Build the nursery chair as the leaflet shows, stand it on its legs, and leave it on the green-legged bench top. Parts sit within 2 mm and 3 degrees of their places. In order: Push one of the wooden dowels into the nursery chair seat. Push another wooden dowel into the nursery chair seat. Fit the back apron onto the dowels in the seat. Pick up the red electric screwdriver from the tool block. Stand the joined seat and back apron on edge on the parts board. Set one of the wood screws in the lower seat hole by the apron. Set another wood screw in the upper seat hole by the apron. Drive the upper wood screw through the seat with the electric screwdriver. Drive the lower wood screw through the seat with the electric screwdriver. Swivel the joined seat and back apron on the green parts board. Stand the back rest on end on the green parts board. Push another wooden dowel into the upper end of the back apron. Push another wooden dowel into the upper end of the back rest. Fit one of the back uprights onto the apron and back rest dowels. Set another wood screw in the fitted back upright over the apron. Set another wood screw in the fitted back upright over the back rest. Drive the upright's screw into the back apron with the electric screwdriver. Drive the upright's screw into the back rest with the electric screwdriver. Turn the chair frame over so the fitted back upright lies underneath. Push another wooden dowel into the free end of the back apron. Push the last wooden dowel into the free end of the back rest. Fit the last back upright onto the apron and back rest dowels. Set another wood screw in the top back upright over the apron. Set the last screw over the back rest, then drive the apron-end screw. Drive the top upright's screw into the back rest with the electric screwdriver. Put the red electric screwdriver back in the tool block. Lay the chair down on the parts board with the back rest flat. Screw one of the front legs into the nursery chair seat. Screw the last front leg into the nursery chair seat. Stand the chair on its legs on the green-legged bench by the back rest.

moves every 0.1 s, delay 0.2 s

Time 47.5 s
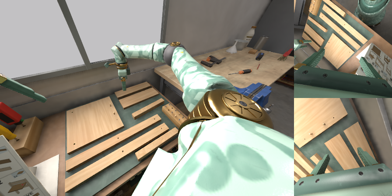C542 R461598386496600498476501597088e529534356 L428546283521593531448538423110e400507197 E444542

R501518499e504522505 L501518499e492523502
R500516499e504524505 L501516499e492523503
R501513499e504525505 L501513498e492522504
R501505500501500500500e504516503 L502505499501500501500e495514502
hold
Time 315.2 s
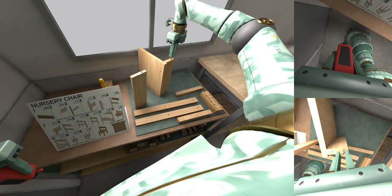C550 R537574395498600504570499571015e578527332 L398600252513596475589500545042e370555197 E473550

R501500500500500500485
hold
hold
hold
hold
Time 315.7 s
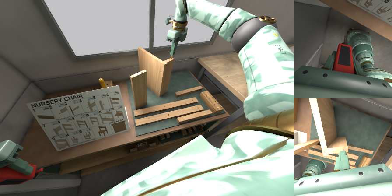C550 R537573395498600503570499571000e578527332 L398600252513596475589500545042e370555197 E473550

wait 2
R500504499
R501508499
R501510500
R501512500
R500513501
R500516501
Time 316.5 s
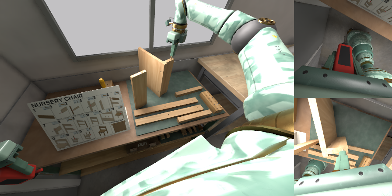C550 R537575395498600504570499571000e578528333 L398600253513596475589500545042e370555198 E473550

R500518501
R501519501
R501518501
R501516501
R501511501
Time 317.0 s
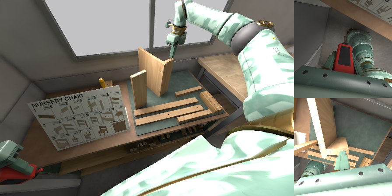C550 R537577395498600505570498571000e579529333 L398600253513596475589500545042e370556199 E473550

R502506501
R501505501
hold
hold
R501493500
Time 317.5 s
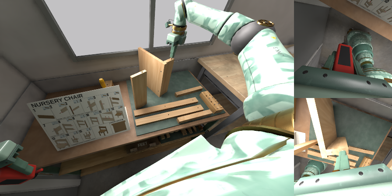C550 R537576395498600504570499571000e579529333 L398600252513596475589500545042e370555198 E473550

R504484499499500500522
R516492494
R531510487
R541524484500501499500
R544529483
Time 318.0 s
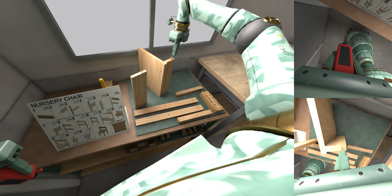C550 R541574393498600503570499571000e581527332 L398600252513596475589500545042e371555197 E473550

R544531483
R544531483499500500500
R544530483
R544530483
R544531483
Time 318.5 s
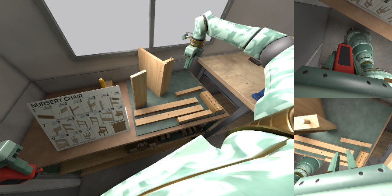C550 R564589384499600503571499571022e600534322 L398600252513596475589500545042e370555197 E473550

R543531483
R543530484499500499500
R544530483
R544530483
R544530483
